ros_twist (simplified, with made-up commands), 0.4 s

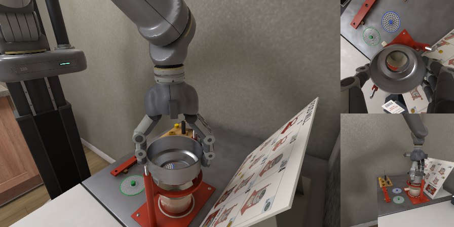R 676 162 165, 0 1 -100, 61 80 1, 127, tips 0 -76 177, 30 68 178, 0 74 178, -30 69 179. Base. Camera 943 -73 426, -69 59 -41, 67 74 -5

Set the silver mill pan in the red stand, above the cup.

twist: {linear: {x: -0.001, y: 0.001, z: -0.059}, angular: {x: 0.00, y: 0.00, z: 0.00}}
gripper: {position: 0.112}
thumb: {thumb_x: 0.000, thumb_y: 0.000, thumb_z: 0.000}
index: {index_x: 0.000, index_y: 0.000, index_z: 0.000}
middle: {middle_x: 0.000, middle_y: 0.000, middle_z: 0.000}
ring: {ring_x: 0.000, ring_y: 0.000, ring_z: 0.000}
cmd_vel: {linear: {x: 0.000, y: 0.000}, angular: {z: 0.000}}
